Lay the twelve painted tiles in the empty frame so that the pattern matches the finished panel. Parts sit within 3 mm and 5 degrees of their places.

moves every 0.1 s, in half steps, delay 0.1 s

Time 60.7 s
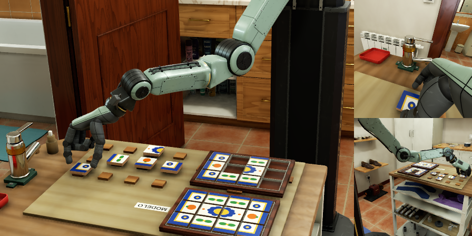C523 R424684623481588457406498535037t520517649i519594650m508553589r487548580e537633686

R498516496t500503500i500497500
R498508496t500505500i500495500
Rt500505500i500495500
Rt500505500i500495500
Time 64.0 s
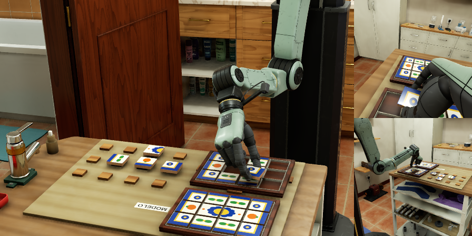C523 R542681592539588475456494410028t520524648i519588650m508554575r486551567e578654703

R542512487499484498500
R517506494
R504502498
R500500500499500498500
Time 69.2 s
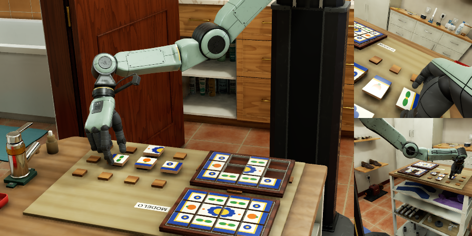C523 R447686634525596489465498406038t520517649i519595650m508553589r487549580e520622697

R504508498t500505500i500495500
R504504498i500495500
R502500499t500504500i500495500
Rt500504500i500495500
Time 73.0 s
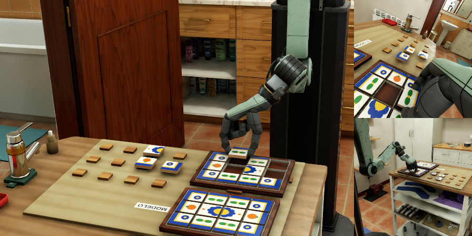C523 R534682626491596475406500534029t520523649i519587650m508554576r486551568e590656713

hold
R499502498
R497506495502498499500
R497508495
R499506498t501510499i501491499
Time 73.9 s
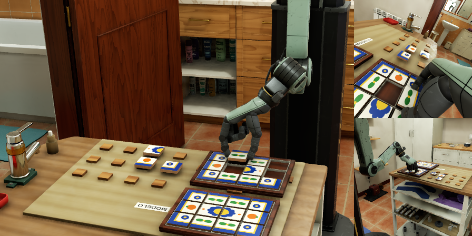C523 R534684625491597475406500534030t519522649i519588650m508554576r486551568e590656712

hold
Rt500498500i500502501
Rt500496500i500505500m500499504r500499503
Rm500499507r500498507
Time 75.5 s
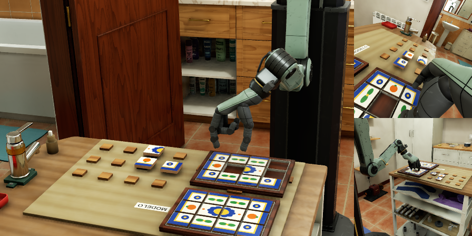C523 R526678628490596473406500533038t519517649i519595650m508553590r486549580e589656713

R400498537494502505500
R399500538494502505500
R399502538492502506500
R399508540492502506500
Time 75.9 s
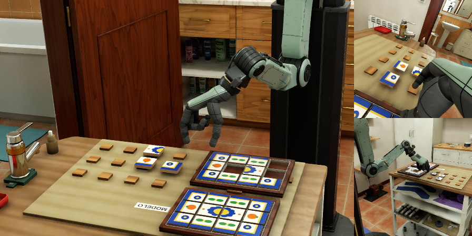C523 R504677636488594469406499534038t519517649i519595650m508553590r486549580e587656713

R403512538494500505500
R409516536494500505500
R418516531494502505500
R440514523495502504500
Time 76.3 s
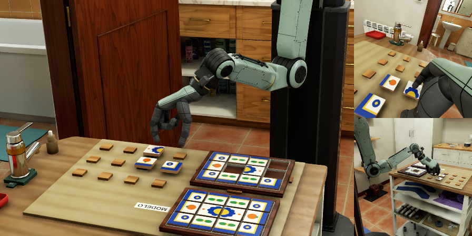C523 R480680644485592463406499534038t519517649i519595650m508553590r486549580e581655712

R462510513
R483504506
hold
hold
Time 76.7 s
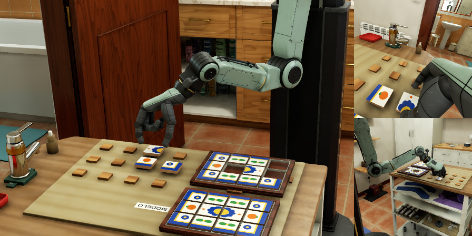C523 R473682647484591461406498535038t519517649i519595650m508553590r486549580e579655711

R504516500
R505528502501502502500
R502528499
R498520496t500502500i500498500
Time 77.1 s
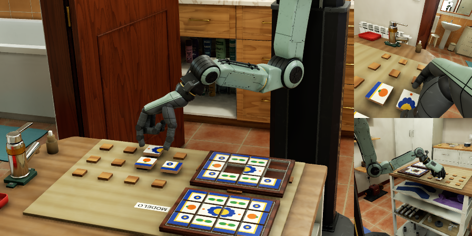C523 R474685647483591462406497535038t519517649i519595650m508553590r486549580e580655712

R498512496t500505500i500495500
hold
Rt500505500i500495500
Rt500504500i500495500
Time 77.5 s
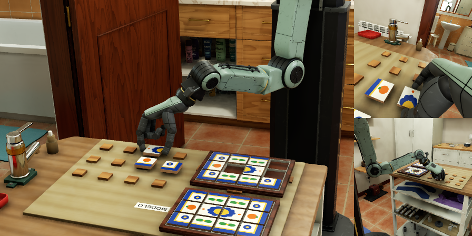C523 R473688647483591462407497535032t519521649i519591650m508553590r486549580e581655712

Rt500500499i500499500
Rt501503499i501496499m500500499r500500499
Rt501507499i501493499m500500496r500500497
R500496500t501510499i501490499r500500496
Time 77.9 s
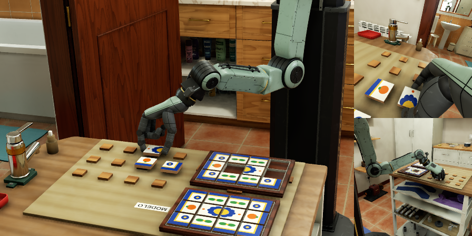C523 R473688647483591462407497535030t519522648i520589650m508553589r486549579e581655712

R500492500m500500496
R500480500t501510499i501490499m500500496r500500497
R504468498t500511498i501490498m500500496r500500497
R514462491m500500496r500500497
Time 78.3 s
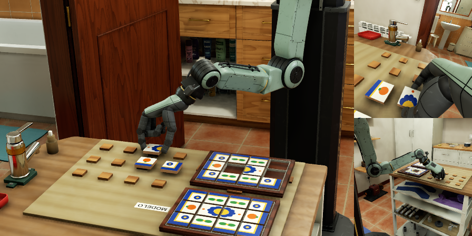C523 R473686647483591462407497535028t520524649i520588650m508553584r486549575e580655712

R529462482m500500496r500501497
R551472468
R572484456499500498500t501510499m500500497r500501497
R584492448
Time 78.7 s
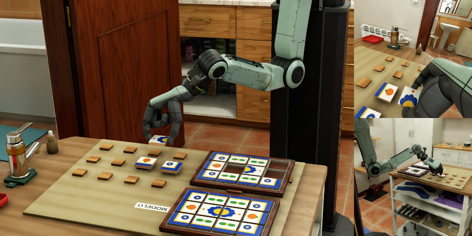C523 R480678643483591462407497536028t519524648i520588650m508553579r486550571e581655711

R590498443499498498500m500501497r500501497
R592502442
R592504442
R594508441498500496500
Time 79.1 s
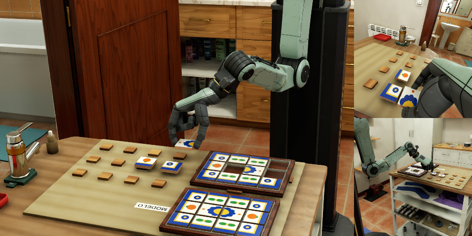C523 R500677631483591462407497535028t519524649i520588650m508554576r486551568e586656712

R593514444
R588518446
R579520451
R559518462498498496500
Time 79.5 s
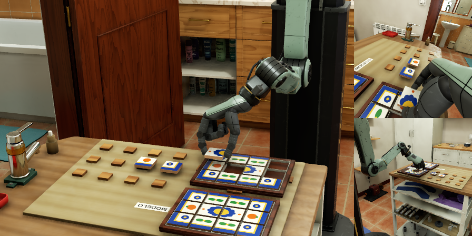C523 R520679619483591461407498536028t519524649i520588650m508554576r486551568e588656711

R537512476
R519506489
hold
hold
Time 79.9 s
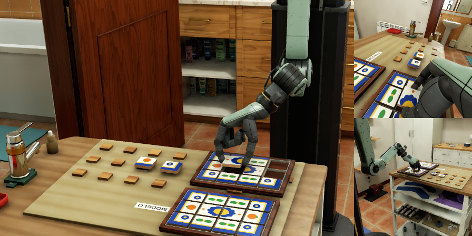C523 R530682613485591460406499535028t519524649i520588650m508554576r486551568e589655709

hold
R499504498504500498500
R499508498
R499506498502500499500
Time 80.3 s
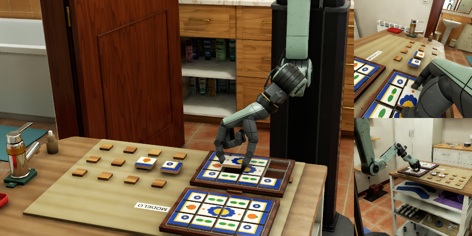C523 R530683613485591461406500535028t519524649i520588650m508554576r486551568e589655708

R498504501t501508499i501492499r500501500
R500504500t500503500i500497500
Rt500499500i500501500r500499500
Rr500499500
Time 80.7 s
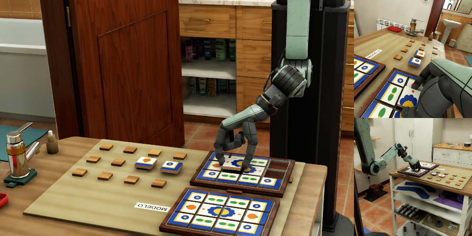C523 R529684613486591462406500535029t519523649i519588650m508554576r486552568e588655708

Rt500499500i500501500
Rt500499500
Rt500496500i500503500
Rt500493500i500505500m500499504r500499503
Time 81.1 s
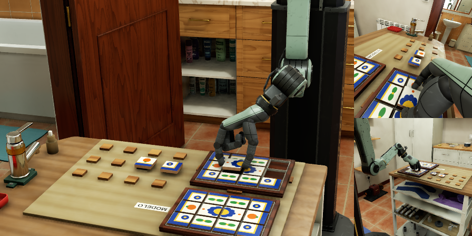C523 R529684613486591462406500535031t519522649i519590650m508554576r486551568e588655708

Rt500493500i500504500m500499507r500499506
Rm500500507r500499506
R500498500m500500507r500499507
R500494500m500500507r500499506
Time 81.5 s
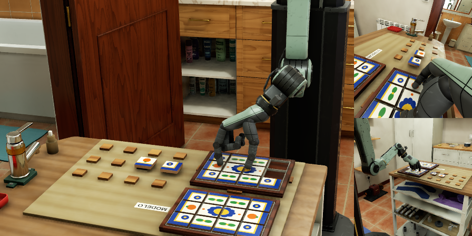C523 R529684613486591462406500535039t519516649i519594650m508553582r486549573e588655708

R500484500t500501500
R494478501t500502500m500500503r500500502
R478474504r500500501
R455478508t500502500m500500501
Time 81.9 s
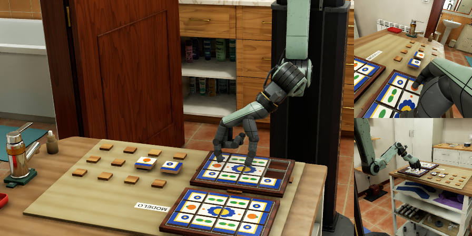C523 R529681613486591462406500535039t520516649i519595650m508553589r486548579e588655707

R429484513499500503500
R406494517
R394504518499500503500
R392512519
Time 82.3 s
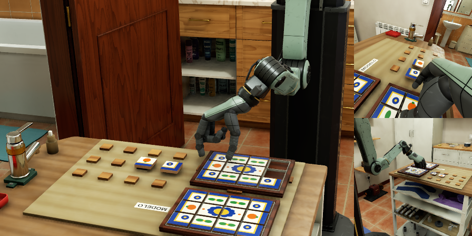C523 R511678616485591462406500535037t520517649i519595650m508553589r486548579e583654704

R396514519500500504500
R409516518
R435512512
R461508507499502503500
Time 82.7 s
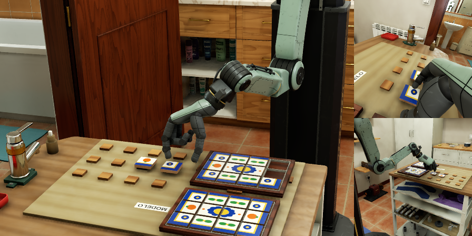C523 R490681619484591462406498535037t520517649i519595650m508553589r486548579e577653701

R484504503
hold
hold
hold
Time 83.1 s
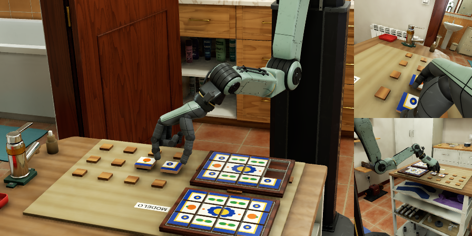C523 R486682620483591461406498535037t520517649i519595650m508553589r486548579e577653701

R503514501
R503528503
R503528501
R501520497t500501500i500498500
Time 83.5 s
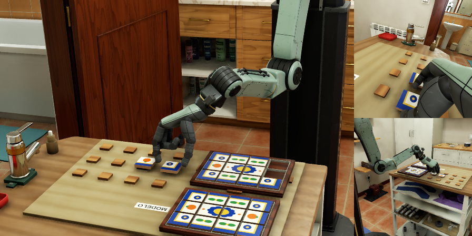C523 R487685620483591461406498535037t520517649i519595650m508553589r486548579e578653702

R499512498t500505500i500495500
R499504498i500495500
R499500498t500504500i500495500
Rt500504500i500495500
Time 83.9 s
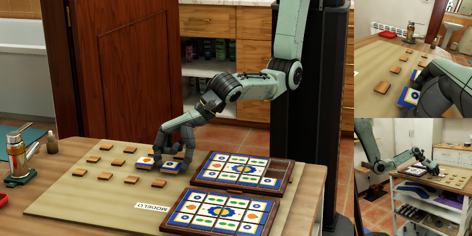C523 R487688620483591461406498535032t520521649i519591650m508553589r486548579e578653702

Rt500504500
Rt500502500
R500498500t500505499i501494499m500500498r500500498
R500496500t501509498i502490498m500500496r500500496
R500492500t501510498
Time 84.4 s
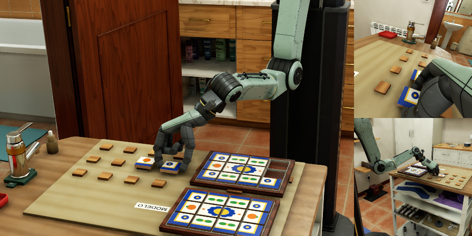C523 R487688619483591461406498535029t519523649i519589650m508552589r486548579e578653702

R500480500t501511498i501489498m500500496r500500496
R502468499498498501500m500500496r500500497
R513462500500490500500m500500496r500500497
R527462501500482500500m500500496r500501497
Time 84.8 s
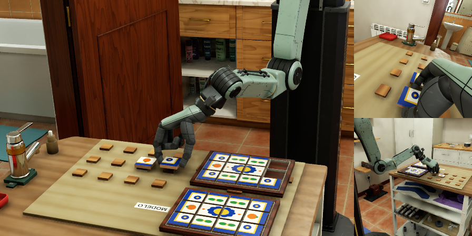C523 R487683619483590461406497535028t520523648i520587650m508553584r487548574e577653702

R546472499499470498500
R565484498499458498500m500500496r500501497
R578492497499450498500
R582498495499446498500m500501497r500501497
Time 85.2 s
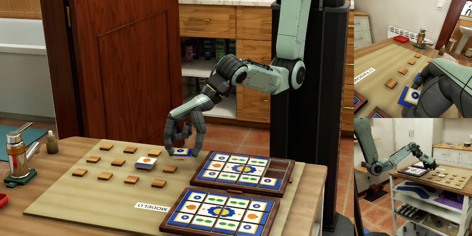C523 R499677619495591458400498508028t520523648i520587650m508553578r486550570e584655711

R583500495499444498500
R583500495499444498500
R583500495499444498500r500501499
R585500494499444498500
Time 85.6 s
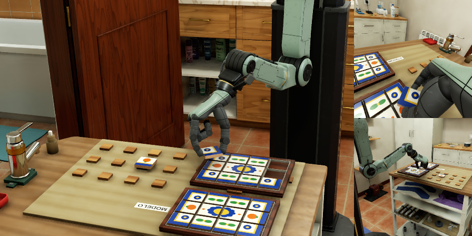C523 R519677618513591460406499467028t520523648i520587650m508554576r486550568e590656719

R587502493501444497500
R586502491500444496500
R586510491500444496500
R584516492501444497500
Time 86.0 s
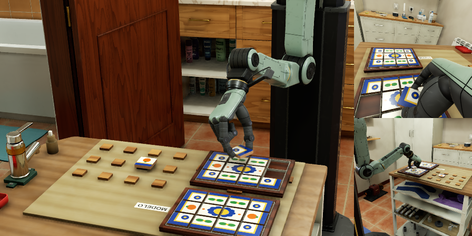C523 R536677617527591468424500435028t520523648i520587650m508554576r486551567e592656721

R581520494501448497500
R574522492501452497500
R557518494499464498500
R537514494499476498500
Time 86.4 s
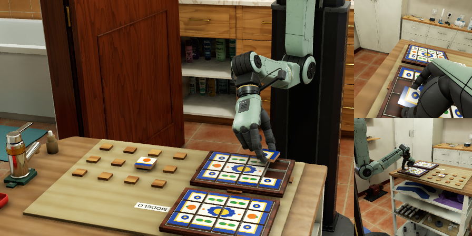C523 R556682616538591483458501409028t520523648i520587650m508554576r486551567e592656721

R517508499501488497500
R504502500
hold
hold
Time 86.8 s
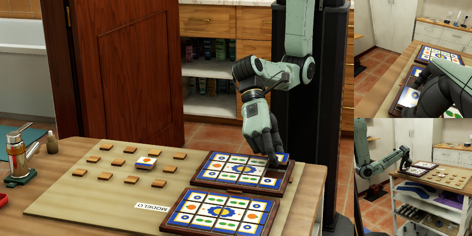C523 R560683616540591486465501406028t520523648i520587650m508554576r486551567e592656721

R499506498
R499510498
R499508498
R500506500t501508499i501492499
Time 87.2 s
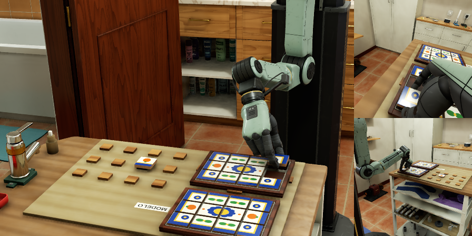C523 R560685616540590486465501406028t520523648i520587650m508554576r486551567e592656721

R500504500t500503500i500497500
R500504500t500499500i500501500
hold
Rt500499500
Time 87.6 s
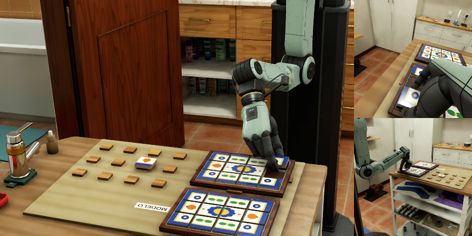C523 R559685616540590486465501406030t520523649i519589650m508554576r486551567e592656721

Rt500498500i500501500
Rt499496500i500503500
Rt499494500i500505500m500499504r500499504
Rt499493500m500499508r500497507
R500500500t499494500m500498509r500497508
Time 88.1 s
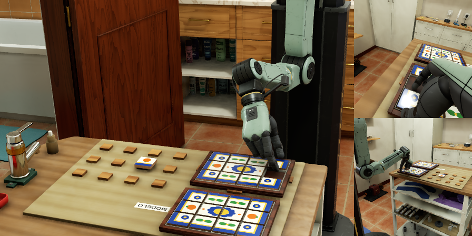C523 R559685616540590486465501406034t520520648i519592650m508553577r486551568e592656721

R500498500t499497500m500500507r500499507
R500492500t500501500m500500505r500500505
R500482500t500502500r500500504
R494472501m500500502
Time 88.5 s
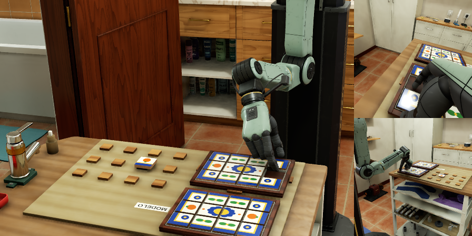C523 R560685616540590486465501406039t519515648i519595650m508552587r486548577e592656721

R479468503503500505500t500501500
R458472504503500512500
R434480506506498517500
R414490509509498524500
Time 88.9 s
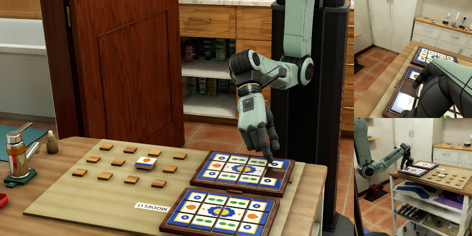C523 R554679616536592487465501406038t519517648i519595650m508552589r487548580e590656718

R401494510511500528500
R396498513511500528500
R394500514510500531500
R396500513510500531500
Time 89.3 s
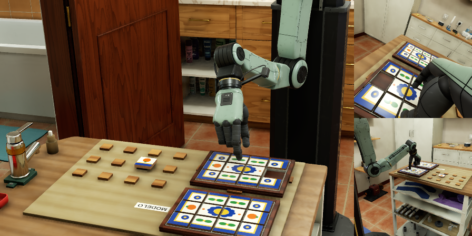C523 R533677619518598494466500406038t519517648i519595650m508552589r487548580e582655710

R395500511510500531500
R395500511511500533500
R396500513511500533500
R396504513510500531500
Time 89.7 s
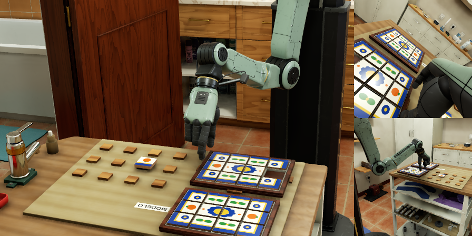C523 R505677622492600502466499406038t519517648i519595650m508552589r487548580e573653704

R395510511510498531500
R397514510510498531500
R404518511509500529500
R416518510508500527500
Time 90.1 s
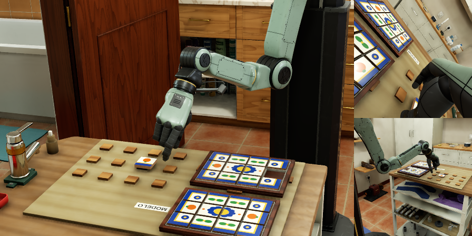C523 R484679625473596508467499406038t519517648i519595650m508552589r487548580e568651701

R442516507505500520500
R466510503501500513500
R486504502
hold
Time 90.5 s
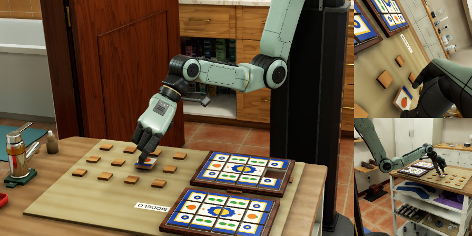C523 R469682626459591512467498406038t519517648i519595650m508552589r487548580e564650700

R502500499501500502500
hold
hold
R504514498
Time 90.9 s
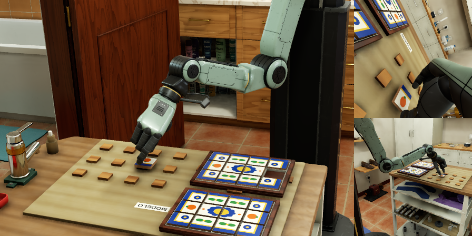C523 R469682626459590513467498406038t519517648i519595650m508552589r487548580e564650700

R505524497
R502526499
R498518501t500501500i500498500
R496512502t500505500i500495500
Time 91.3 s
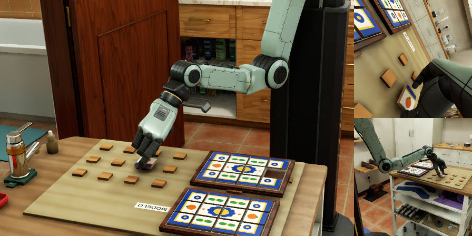C523 R469686626459590513467498406038t519517648i519595650m508552589r487548580e565651700

hold
Rt500504500i500495500
Rt500504500i500495500
hold
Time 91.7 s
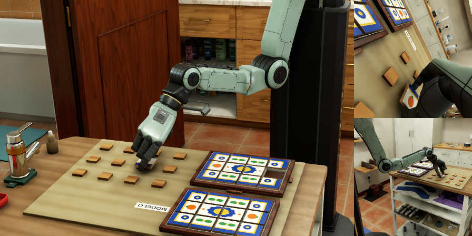C523 R469688626459590513467498406031t519521648i519590650m508552589r487548580e565651701

Rt501500500i500499500
Rt501504499i501495499m500500499r500500499
R500496500t501508499i501491499m500500496r500500496
R500492500t500510499i501490499
R500480500t500511499i501490499m500500496r500500496
R502468499i501489498m500500496r500500497
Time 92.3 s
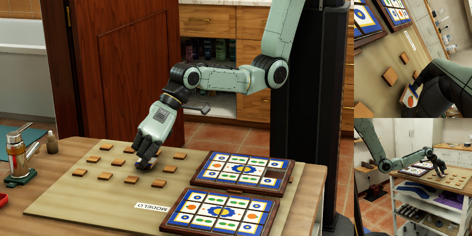C523 R469687626459590513467498406028t520523648i520587650m508552586r487548576e565651700

R516462497500492500500m500500496r500500497
R533462491500482500500m500500496r500501497
R560472486502470499500t501511498m500500496r500501497
R584482481502458499500
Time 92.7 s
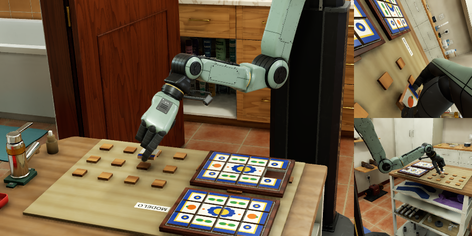C523 R474678625457590508476498403028t519523649i519587650m508552580r487549572e567651701

R599494476502450499500m500501497r500501497
R605500474501446497500
R605502476501444497500
R605502476502444499500m500501499r500501498
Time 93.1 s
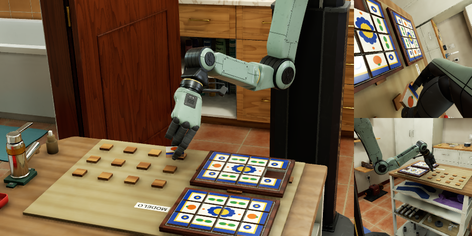C523 R493677620457590495509499400028t520523649i519587650m508553577r486550569e572653704

R606502473502444499500
R606502473501444497500
R605502474501444497500
R605502474501444497500
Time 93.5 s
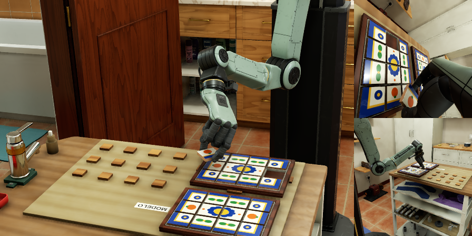C523 R517677614462590479549501413029t520523649i519587650m508554576r486551567e577654706

R602508473501444497500
R602514473502444499500
R597518473500448500500
R588520475499452498500
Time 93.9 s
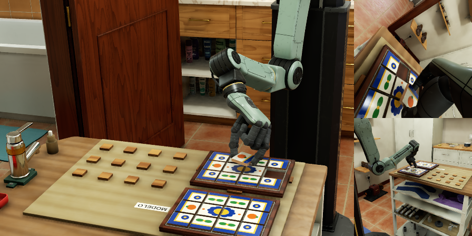C523 R540679608473590466581502441029t520523648i519587650m508554576r486551567e579654704

R566516481501464497500
R543512489501476497500
R520508495
R506502499499496498500
